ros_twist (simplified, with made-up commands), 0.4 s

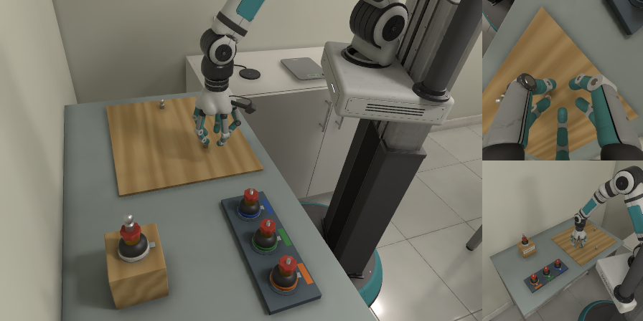R 473 203 96, -1 0 -100, 97 23 0, 45, tips 0 -30 147, 29 -10 146, 18 25 147, -18 24 146, -29 -9 146. Base. Camera 410 992 668, -2 -77 -64, -100 -5 8

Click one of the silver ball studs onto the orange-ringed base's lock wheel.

twist: {linear: {x: 0.048, y: -0.086, z: -0.019}, angular: {x: -0.01, y: -0.01, z: 0.66}}
gripper: {position: 0.045}
thumb: {thumb_x: 0.000, thumb_y: 0.000, thumb_z: 0.000}
index: {index_x: 0.000, index_y: 0.000, index_z: 0.000}
middle: {middle_x: 0.000, middle_y: 0.000, middle_z: 0.000}
ring: {ring_x: 0.000, ring_y: 0.000, ring_z: 0.000}
little: {little_x: 0.000, little_y: 0.000, little_z: 0.000}
cmd_vel: {linear: {x: 0.000, y: 0.000}, angular: {z: 0.000}}
